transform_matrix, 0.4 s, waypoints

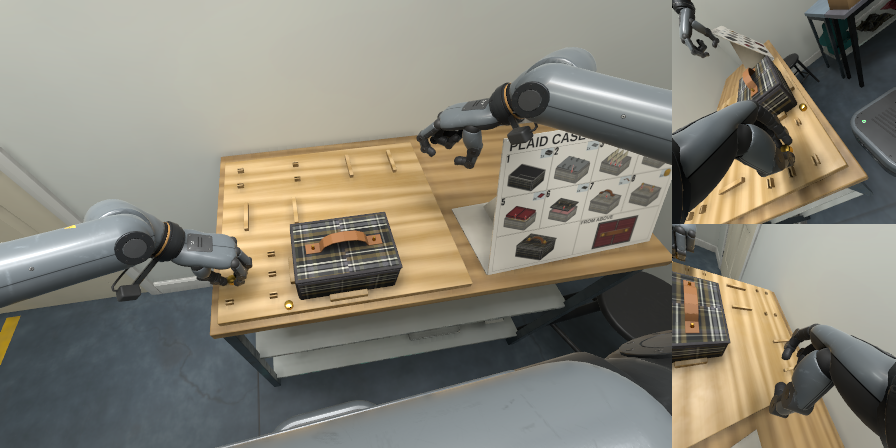R 528 -328 212, 0 0 -100, 76 65 0, 21, tips 17 20 108, 26 72 109, 6 44 74, -13 40 66. L 428 130 80, 0 0 -100, -2 100 0, 11, tips 17 -35 123, 25 -62 124, 6 -62 124, -13 -42 58. Base. Head -13 55. Camera 121 -16 651, 56 -13 -82, -22 -98 0
right matrix: -0.647 0.762 0.002 0.528 0.762 0.647 0.002 -0.328 0.000 0.003 -1.000 0.212; gripper: 0.021; thumb: 0.017 0.020 0.108; index: 0.026 0.072 0.109; middle: 0.006 0.044 0.074; ring: -0.013 0.040 0.066
left matrix: -1.000 -0.015 0.003 0.428 -0.015 1.000 -0.004 0.130 -0.003 -0.004 -1.000 0.080; gripper: 0.011; thumb: 0.017 -0.035 0.123; index: 0.025 -0.062 0.124; middle: 0.006 -0.062 0.124; ring: -0.013 -0.042 0.058
base: 0.000 0.000 0.000
head: -0.222 0.960

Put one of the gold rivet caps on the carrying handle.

right matrix: -0.647 0.762 0.003 0.528 0.762 0.647 0.002 -0.328 0.000 0.003 -1.000 0.212; thumb: 0.018 0.020 0.108; index: 0.026 0.073 0.109; middle: 0.006 0.044 0.075
left matrix: -0.905 -0.426 -0.005 0.430 -0.426 0.905 -0.011 0.033 0.009 -0.008 -1.000 0.138; gripper: 0.000; thumb: 0.017 -0.041 0.121; index: 0.025 -0.060 0.124; middle: 0.006 -0.059 0.123; ring: -0.013 -0.041 0.059
head: -0.221 0.960
